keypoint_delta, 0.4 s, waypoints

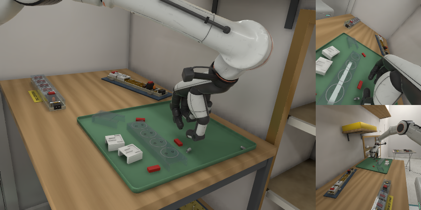R 98 332 618, 0 100 1, -41 -1 91, 15, tips 24 41 155, 24 92 157, 9 62 106, -14 57 94, -30 56 84. Camera 365, 3 38 92, 100 -8 0

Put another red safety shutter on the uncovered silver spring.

R484518495501499499501500499t500500500i501500500m500500499r500500500l500500500
